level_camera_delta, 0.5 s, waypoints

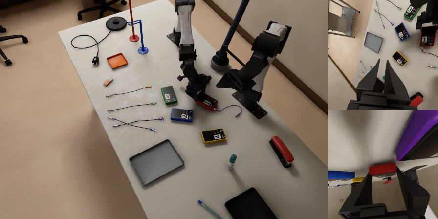R 166 1152 943, 54 72 -43, 63 -1 77, 64. L 211 862 761, -58 80 -16, 64 57 52, 18. Camera 1178, -1 80 60, 100 1 0

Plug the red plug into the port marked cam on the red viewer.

R501506496498500500511 L500500500
